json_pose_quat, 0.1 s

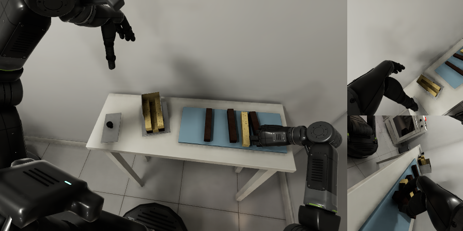R 525 -428 43, 48 14 -87, -29 96 0, 29, tips 15 25 125, 23 69 125, 6 69 125, -10 40 66, -21 39 60. L 474 35 441, 0 0 -100, -100 0 0, 96, tips 15 12 123, 21 -106 124, 4 -106 125, -13 -107 122, -28 -104 102. Base. Camera 115 -240 742, 52 22 -83, 28 -96 -8
{"right": {"position": [0.525, -0.428, 0.043], "rotation": [0.254, -0.142, 0.956, 0.036], "gripper": 0.029, "thumb": [0.015, 0.025, 0.125], "index": [0.023, 0.069, 0.125], "middle": [0.006, 0.069, 0.125], "ring": [-0.010, 0.040, 0.066], "little": [-0.021, 0.039, 0.060]}, "left": {"position": [0.474, 0.035, 0.441], "rotation": [0.000, 0.707, -0.707, -0.001], "gripper": 0.096, "thumb": [0.015, 0.012, 0.123], "index": [0.021, -0.106, 0.124], "middle": [0.004, -0.106, 0.125], "ring": [-0.013, -0.107, 0.122], "little": [-0.028, -0.104, 0.102]}, "base": [0.000, 0.000, 0.000]}

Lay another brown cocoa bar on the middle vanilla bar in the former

{"right": {"position": [0.524, -0.428, 0.037], "gripper": 0.020, "thumb": [0.015, 0.029, 0.125], "index": [0.023, 0.066, 0.125], "middle": [0.006, 0.064, 0.125]}, "left": {"rotation": [0.000, 0.707, -0.707, -0.002]}}
